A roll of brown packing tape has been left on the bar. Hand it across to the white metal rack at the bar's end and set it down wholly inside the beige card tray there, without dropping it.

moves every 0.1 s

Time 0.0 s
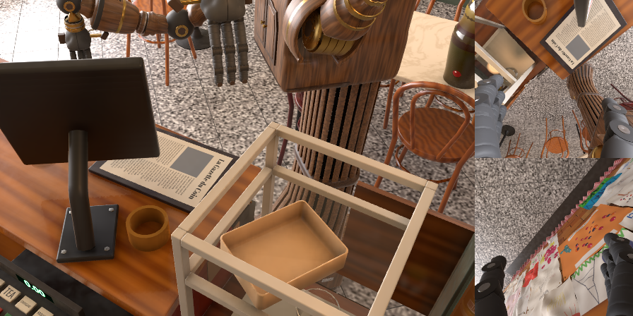C543 R375722596500600500525500403126t500425645i523574647m500574647r477574647e453691616 L494621453500600500475500597126t500576645i523426647m500426647r477426647e578573468

Lt500499500i500501500m500501500r500501500
L498502494500499500500t500495500i500505500m500505500r500505500
L494506485501496500500
L489512473502493500500t500495500i500505500m500505500r500505500
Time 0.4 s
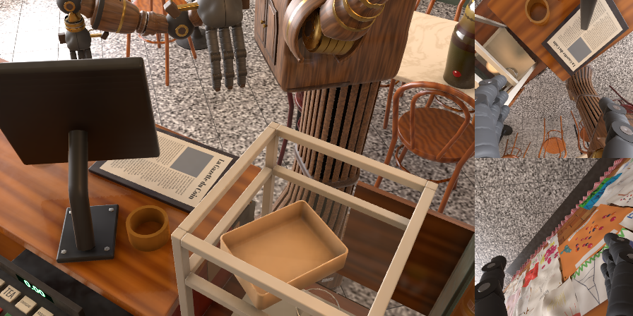C543 R375722596500600500525500403126t500425645i523574647m500574647r477574647e453691616 L492623449500600501471499596123t500571645i523431647m500431647r477431647e576575465

R500499499 L484518462503490500500t500496500i500504500m500504500r500504500
L481522456503488501500t500500501i500501500m500501500r500501500
L480524456503488501500t500491502i500504501m500504501r500504501
L479525459503488501500t500498500i500501500m500501500r500501500
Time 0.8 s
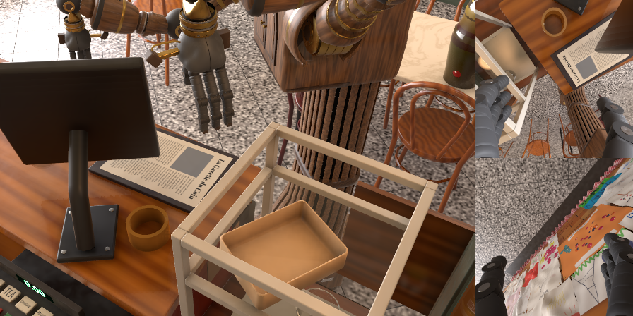C543 R375722595500600500525500403126t500425645i523574647m500574647r477574647e453691616 L485632432499600506457494590118t500569646i523433647m500433647r477433647e567581455

L478527462502487501500t500491502i500505501m500505501r500505501
L477531467501487500500t500482503i500510502m500510502r500510502
L474535472501487500500t500498500i500501500m500501500r500501500
L472539479501487500500t500506498i500497499m500497499r500497499
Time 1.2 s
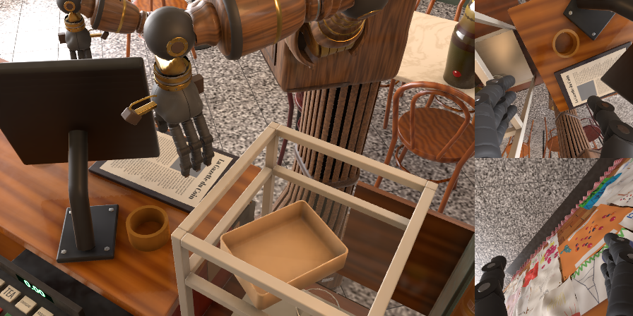C543 R375722596500600500525500403126t500425645i523574647m500574647r477574647e453691616 L473648416497599510438491578100t500557648i523440648m500440648r477440648e553586450

L471542486501488500500i500494498m500494498r500494498
L472544494500489500500
L473545500500490499500
L475546505500492499500t500501499
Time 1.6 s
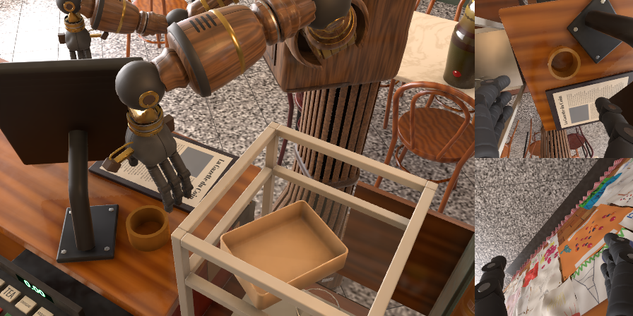C543 R375722596500600500525500403126t500425645i523574647m500574647r477574647e453691616 L461668413498599511426491567115t500567646i523435647m500435647r477435647e537591449

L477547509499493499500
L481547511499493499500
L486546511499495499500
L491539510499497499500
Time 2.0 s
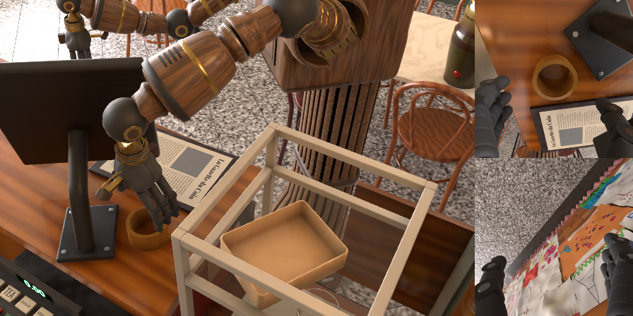C543 R375722596500600500525500403126t500425645i523574647m500574647r477574647e453691616 L454686417500600510421494561115t500567645i523435646m500435646r477435646e524596450

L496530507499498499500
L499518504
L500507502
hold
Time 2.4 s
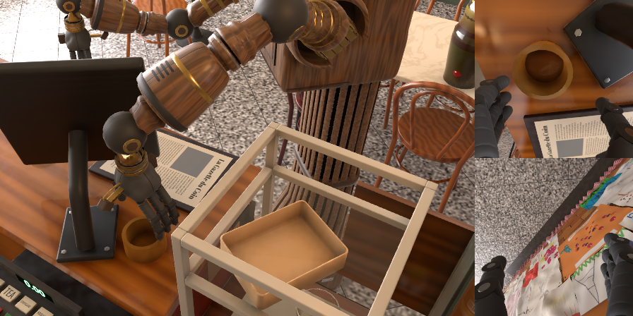C543 R375722596500600500525500403126t500425645i523574647m500574647r477574647e453691616 L453695419501600509420495559115t500567645i523435646m500435646r477435646e520599451

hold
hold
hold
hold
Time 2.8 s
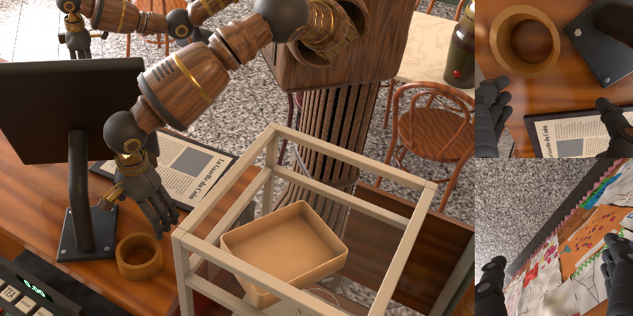C543 R375722596500600500525500403126t500425645i523574647m500574647r477574647e453691616 L453695419500600509420495559115t500567645i523435646m500435646r477435646e520599451

L501499500
L501499497
L500500489
L499502481
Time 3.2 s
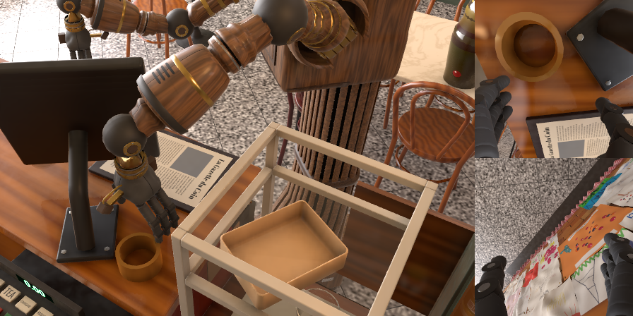C543 R375722596500600500525500403126t500425645i523574647m500574647r477574647e453691616 L453695416500600509420495559115t500567645i523435646m500435646r477435646e520600450

L498503477
L498503475
L498504474
L499506477
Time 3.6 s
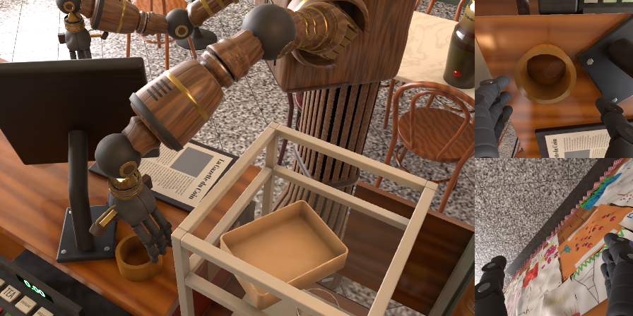C543 R375722595500600500525500403126t500425645i523574647m500574647r477574647e453691616 L452697405500600509420495559115t500567645i523435646m500435646r477435646e515606449

L499511482
L499515488t500493500i500507500m500507500r500507500
L500517495t500488500i500512500m500512500r500512500
L500517500i500512500m500512500r500512500
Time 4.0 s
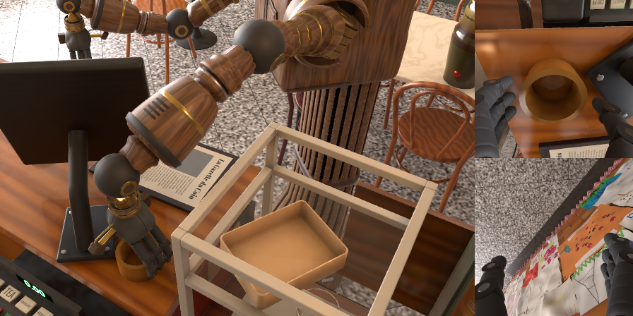C543 R375722595500600500525500403126t500425645i523574647m500574647r477574647e453691616 L452704400500600509420495559100t500560645i523442647m500442647r477442647e511613448

L501515501t500492500i500512500m500512500r500512500
L501509501t500495500i500512500m500512500r500512500
L501504501t500495500i500505500m500501500r500505500
Lt500503500i500505500m500498500r500505500
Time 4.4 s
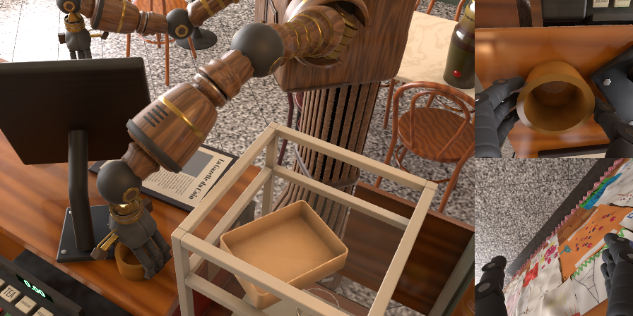C543 R375722596500600500525500403126t500425645i523574647m500574647r477574647e453691616 L452707400500600509420495560089t500556645i523453646m500450646r477453646e510615448

Lt500500501i500502500m500503500r500501500
Lt500487501i500509500m500511500r500508500
L500497500t500472499i500515499m500518500r500514499
L500489500t500466497i500518499m500519500r500516499
L500477500500499500500t500468497m500519499
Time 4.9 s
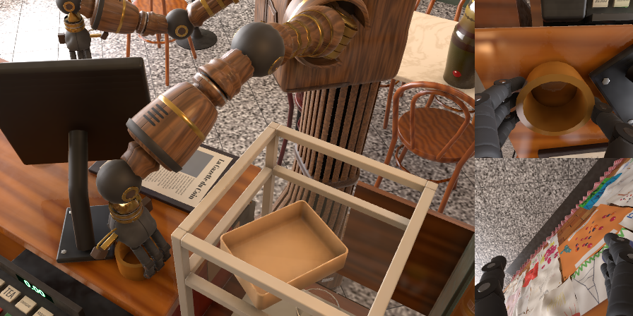C543 R375722595500600500525500403126t500425645i523574647m500574647r477574647e453691616 L452706400500600509420495559086t500554645i523455646m500450646r477456647e511614448

L502464500500497500500t500466496i500522498m500524498r500520498
L503454500500495500500
L505449500500494499500
L506448499500494499500
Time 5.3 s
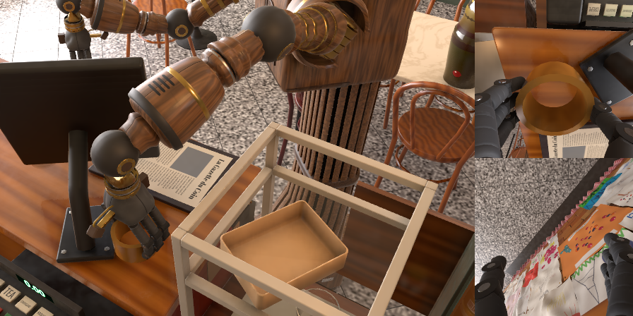C543 R375722596500600500525500403126t500425645i523574647m500574647r477574647e453691616 L453687400500600509416495554085t500553645i523455647m500450647r477456647e516606449

L507448498500494499500
L509448498500494500500
L511448498499494500500
L513449497499494499500
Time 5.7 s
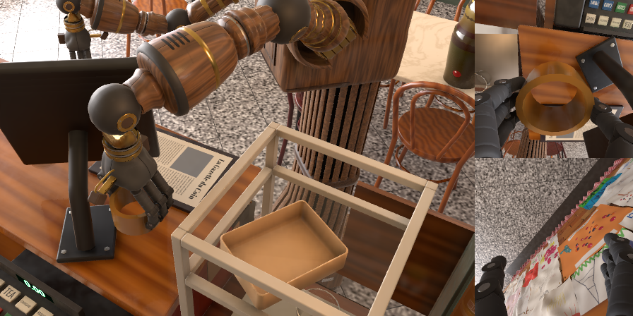C543 R374722595500600500525500403126t500425645i523574647m500574647r477574647e453691616 L456665399499600508411496546085t500553645i523455647m500450647r477456647e522598450

L515449497499494499500
L518451496499493500500
L521453494500493500500
L525455491500493500500
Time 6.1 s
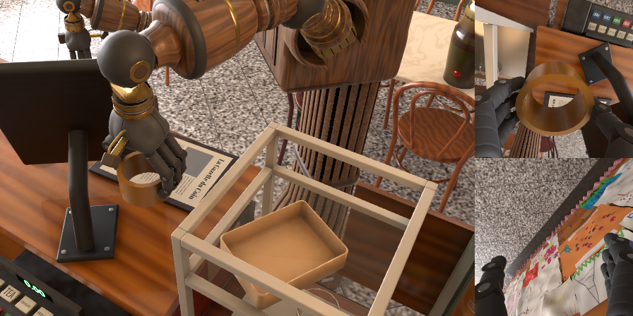C543 R375722596500600500525500403126t500425645i523574647m500574647r477574647e453691616 L464643397499600507407496536085t500553645i523455647m500450647r477456647e527592452

L530458489499492500500
L534463486499491500500
L539470484500491500500
L543478482500491500500
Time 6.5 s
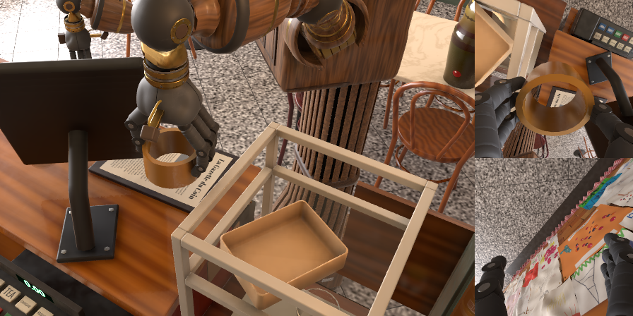C543 R375722596500600500525500403126t500425645i523574647m500574647r477574647e453691616 L479627391497600506403496524085t500553645i523455647m500450647r477456647e535589451

L545486479500490500500
L546494477500490500500
L546502477500490500500
L546509478501490500500
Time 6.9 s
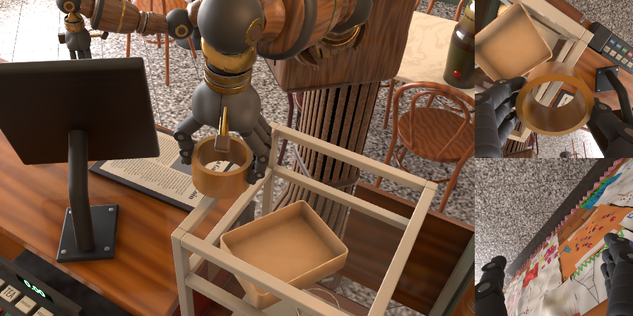C543 R375722596500600500525500403126t500425645i523574647m500574647r477574647e453691616 L497623383495600505401495510085t500553645i523455647m500450647r477456647e547592446

L544517478501490500500
L539523479501490500500
L532529483501489499500
L524531488501490499500
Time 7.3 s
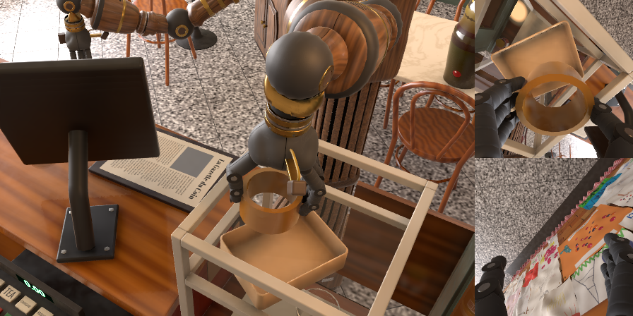C543 R375722596500600500525500403126t500425645i523574647m500574647r477574647e453691616 L515632374494600507400494494085t500553645i523455647m500450647r477456647e560600441

L514528493500492499500
L505520497500494499500
L501509500
hold
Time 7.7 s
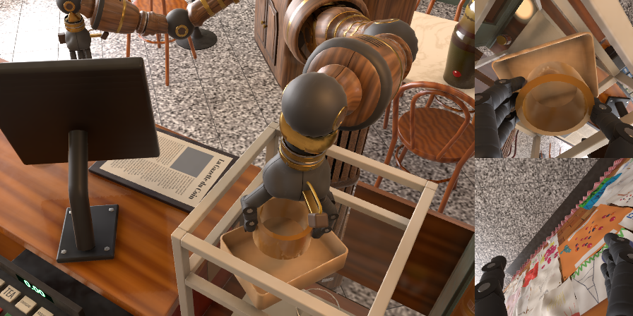C543 R375722595500600500525500403126t500425645i523574647m500574647r477574647e453691616 L520643370494600507402495483085t500553645i523455647m500450647r477456647e566607438

hold
hold
hold
hold
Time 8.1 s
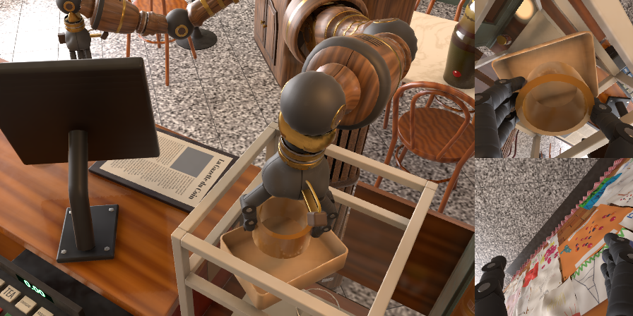C543 R375722596500600500525500403126t500425645i523574647m500574647r477574647e453691616 L520643371494600507402495483085t500553645i523455647m500450647r477456647e566607438

L501499500
hold
L501498501
hold
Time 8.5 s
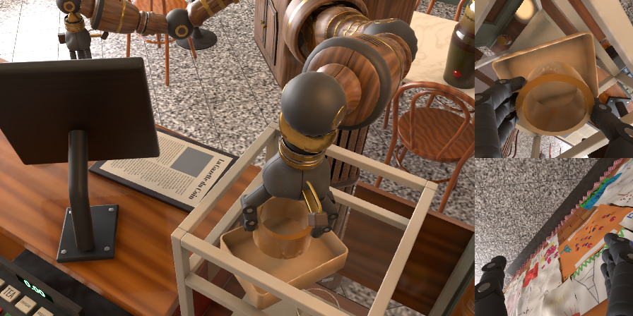C543 R375722596500600500525500403126t500425645i523574647m500574647r477574647e453691616 L520643371494600507402495483085t500553645i523455647m500450647r477456647e566607438

hold
L501509500
L501518500
L500524500
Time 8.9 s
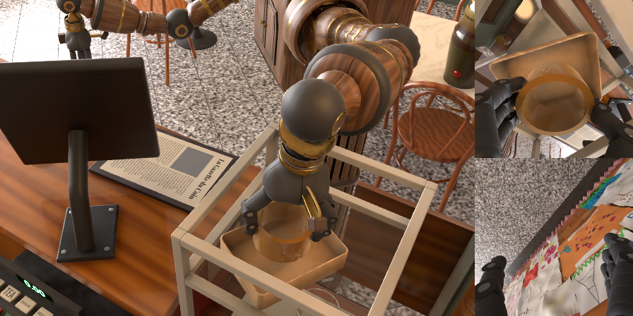C543 R375722596500600500525500403126t500425645i523574647m500574647r477574647e453691616 L521647371494600507402495483085t500553645i523455647m500450647r477456647e568610437

L500525500
L500522500
L500516501
L500511501
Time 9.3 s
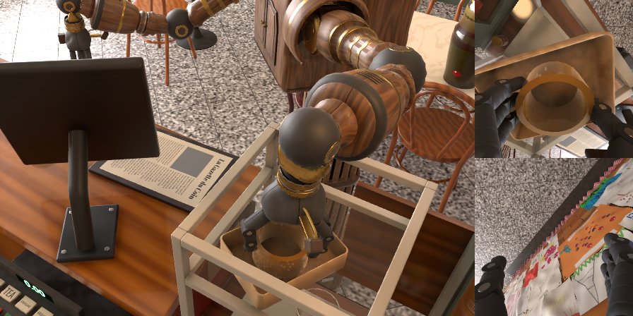C543 R375722595500600500525500403126t500425645i523574647m500574647r477574647e453691616 L521656370494600507402495483085t500553645i523455647m500450647r477456647e572619435

L500508501
L501505501
L501501501
hold
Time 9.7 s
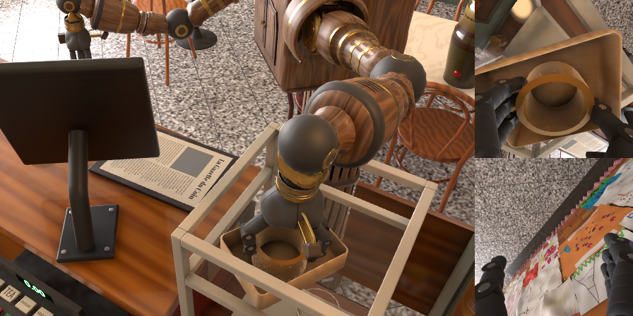C543 R375722596500600500525500403126t500425645i523574647m500574647r477574647e453691616 L520659371494600507402495483085t500553645i523455647m500450646r477456647e573622434

hold
L500501500t500482500i500511499m500512500r500510499
Lt500499500i500500501m500500501r500500501
Lt500501500i500498500m500498500r500498500
L501500500t500502500i500497500m500497500r500497500
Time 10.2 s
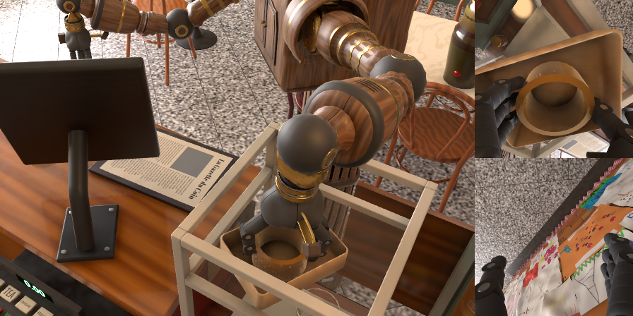C543 R375722596500600500525500403126t500425645i523574647m500574647r477574647e453691616 L520659371494600507401496483089t500555645i523453647m500449647r477455647e573622434

Lt500503500i500497500m500497500r500497500
L500498500t500506500i500490500m500493500r500489500
L500494500t500511500i500488500m500491500r500486500
L501489500t500506500m500494500r500489500
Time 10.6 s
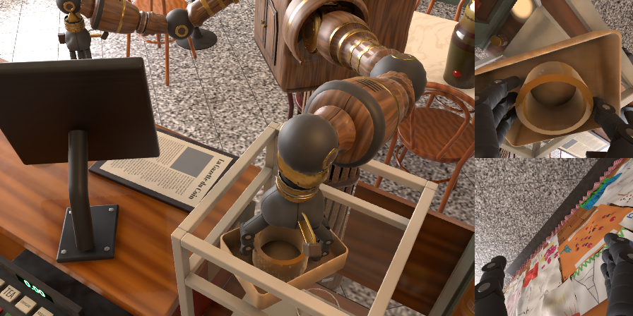C543 R375722595500600500525500403126t500425645i523574647m500574647r477574647e453691616 L520658371494600507402495483097t500559645i523447647m500444647r477449647e573621434

L500484501t500502500
L500479501t500498500
L501470500
L501463500
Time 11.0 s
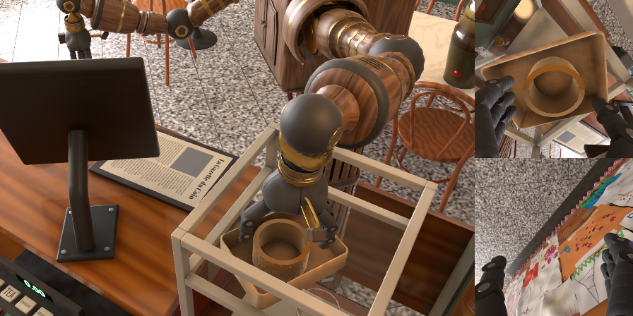C543 R375722595500600500525500403126t500425645i523574647m500574647r477574647e453691616 L521649371494600507402495483104t500561645i523440647m500440647r477441647e569612437

L500461500
L499463501
L499470501
L500478500
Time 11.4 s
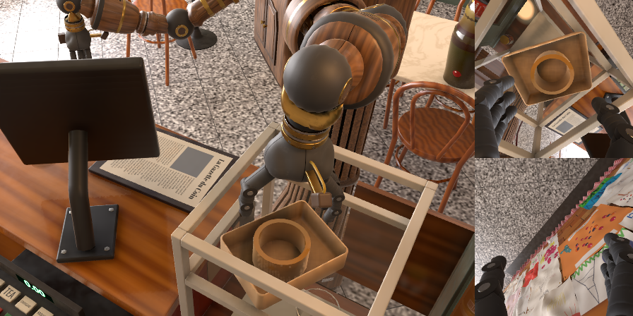C543 R375722596500600500525500403126t500425645i523574647m500574647r477574647e453691616 L520633371494600507402495483104t500561645i523440647m500440647r477441647e560601440

L501489499
L501497499
hold
hold
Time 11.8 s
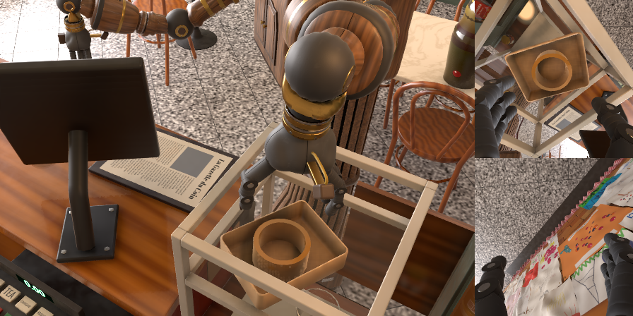C543 R375722595500600500525500403126t500425645i523574647m500574647r477574647e453691616 L520630370494600507402495483104t500562645i523440647m500440647r477441647e557600441

hold
hold
hold
hold
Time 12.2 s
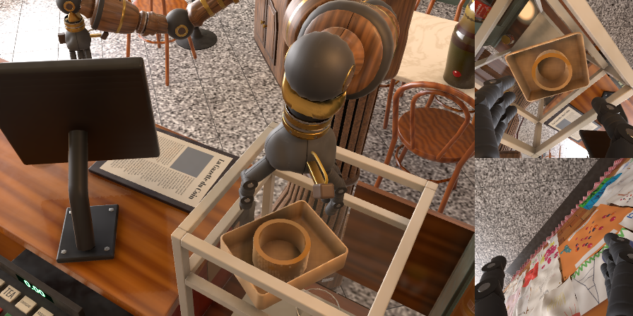C543 R375722596500600500525500403126t500425645i523574647m500574647r477574647e453691616 L520630371494600507402495483104t500562645i523440647m500440647r477441647e557600441

hold
hold
hold
hold
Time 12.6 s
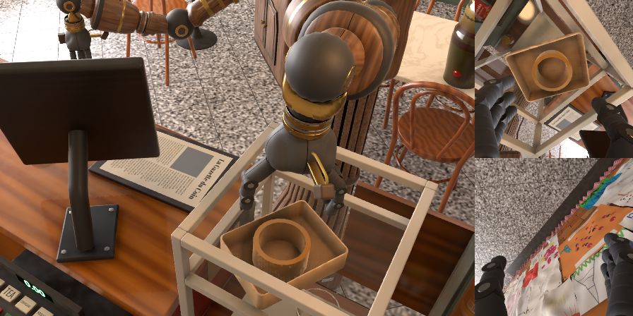C543 R375722596500600500525500403126t500425645i523574647m500574647r477574647e453691616 L521630371494600507402495483104t500562645i523440647m500440647r477441647e557600441

hold
hold
hold
hold
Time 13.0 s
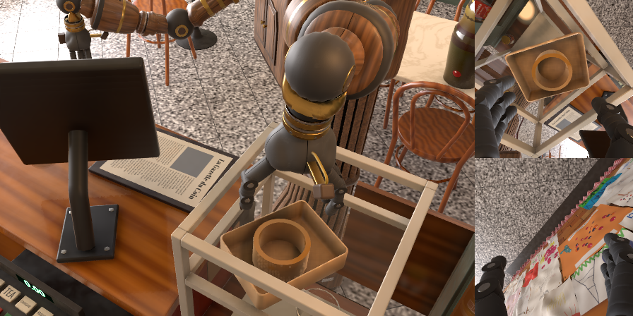C543 R375722596500600500525500403126t500425645i523574647m500574647r477574647e453691616 L520630371494600507402495483104t500562645i523440647m500440647r477441647e557600441

done
